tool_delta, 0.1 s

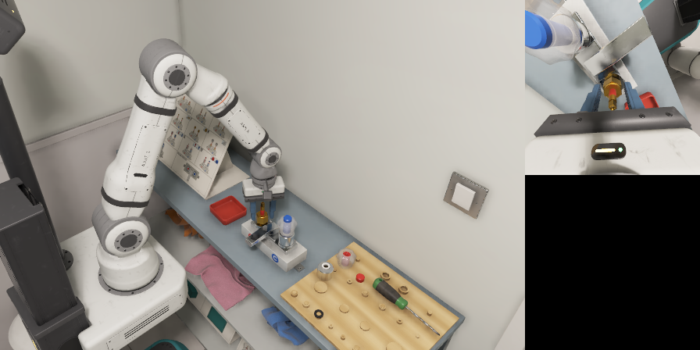R 20 932 1000, -1 100 0, -98 -1 -19, 43. Base. Camera 1873, 1 62 79, 100 -2 0

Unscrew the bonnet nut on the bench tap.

R500500501500500500460 B500500500
